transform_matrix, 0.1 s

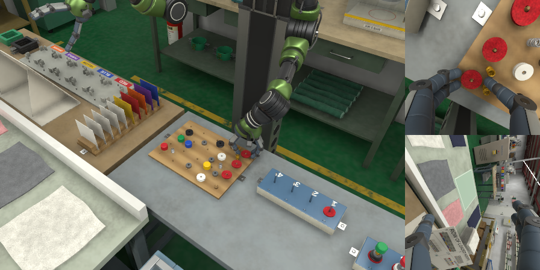R 649 -363 402, 87 -22 -44, 43 -11 90, 126, tips 0 -75 146, 12 74 147, -12 74 147. L 399 233 18, 0 0 -100, 49 -87 0, 37, tips 0 28 146, 12 -26 147, -12 -27 147. Base. Camera 1138 626 897, -56 -45 -69, -61 79 -1
right matrix: 0.242 0.426 0.872 0.649 0.970 -0.106 -0.217 -0.363 0.000 0.898 -0.439 0.402; gripper: 0.126; thumb: 0.000 -0.075 0.146; index: 0.012 0.074 0.147; middle: -0.012 0.074 0.147
left matrix: 0.874 0.486 0.002 0.399 0.486 -0.874 0.003 0.233 0.003 -0.002 -1.000 0.018; gripper: 0.037; thumb: 0.000 0.028 0.146; index: 0.012 -0.026 0.147; middle: -0.012 -0.027 0.147
base: 0.000 0.000 0.000

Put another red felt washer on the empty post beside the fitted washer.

right matrix: 0.242 0.426 0.872 0.648 0.970 -0.106 -0.218 -0.363 0.000 0.899 -0.439 0.402
left matrix: 0.874 0.486 0.002 0.399 0.486 -0.874 0.004 0.233 0.003 -0.002 -1.000 0.018; gripper: 0.031; thumb: 0.000 0.023 0.146; index: 0.012 -0.021 0.147; middle: -0.012 -0.022 0.147
